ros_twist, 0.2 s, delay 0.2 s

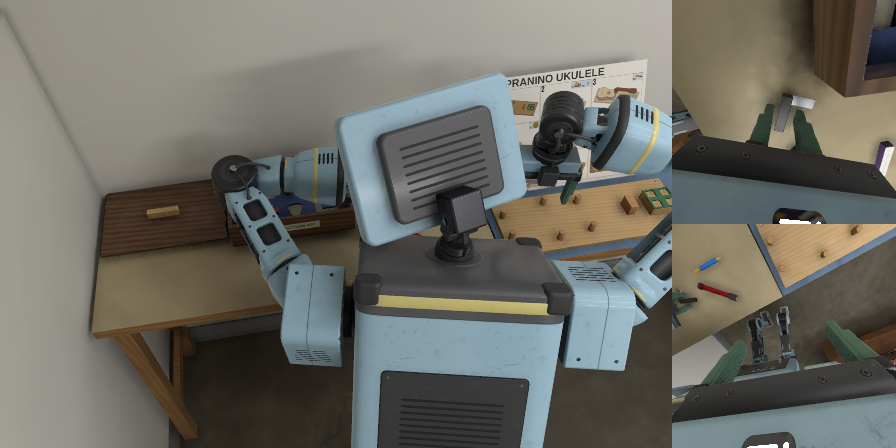R 322 -174 272, 0 0 -100, 0 -100 0, 110. L 396 143 21, 0 0 -100, 99 -13 0, 28. Base. Camera -486 137 1183, 62 7 -79, 8 -100 -3

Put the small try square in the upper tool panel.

right_twist: {linear: {x: 0.000, y: 0.000, z: 0.000}, angular: {x: 0.00, y: 0.00, z: 0.00}}
right_gripper: {position: 0.110}
left_twist: {linear: {x: 0.000, y: 0.000, z: 0.002}, angular: {x: 0.00, y: 0.00, z: 0.00}}
left_gripper: {position: 0.009}
cmd_vel: {linear: {x: 0.000, y: 0.000}, angular: {z: 0.00}}
